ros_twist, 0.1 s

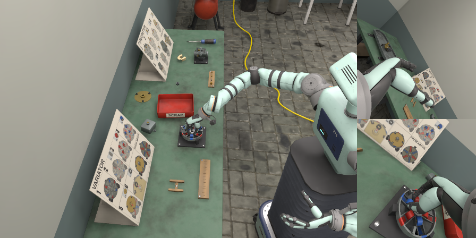R 624 -283 60, 10 17 -98, 96 -27 5, 8, tips 13 24 104, 13 51 105, 6 38 53. L 408 316 347, 57 -81 15, -81 -53 26, 81, tips 13 10 103, 18 -89 104, 3 -89 105. Base. Camera 824 762 1290, -9 -68 -73, -99 16 -3

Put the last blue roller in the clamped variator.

right_twist: {linear: {x: 0.011, y: 0.005, z: 0.095}, angular: {x: 0.22, y: -0.13, z: -0.09}}
right_gripper: {position: 0.021}
right_thumb: {thumb_x: 0.000, thumb_y: -0.057, thumb_z: 0.000}
right_index: {index_x: 0.000, index_y: 0.066, index_z: -0.001}
right_middle: {middle_x: 0.000, middle_y: 0.000, middle_z: 0.010}
left_twist: {linear: {x: 0.000, y: 0.000, z: 0.000}, angular: {x: 0.00, y: 0.00, z: 0.00}}
left_gripper: {position: 0.081}
left_thumb: {thumb_x: 0.000, thumb_y: 0.000, thumb_z: 0.000}
left_index: {index_x: 0.000, index_y: 0.000, index_z: 0.000}
left_middle: {middle_x: 0.000, middle_y: 0.000, middle_z: 0.000}
cmd_vel: {linear: {x: 0.000, y: 0.000}, angular: {z: 0.00}}
